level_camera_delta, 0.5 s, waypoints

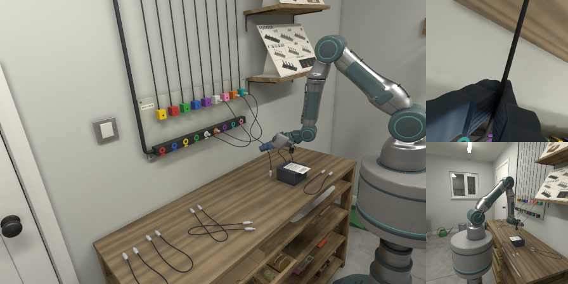R 211 535 1274, -82 42 40, -44 0 -90, 0. Base. Camera 716, -3 35 94, 100 9 0

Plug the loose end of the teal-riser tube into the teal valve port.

R476512464500500500500 B500500500
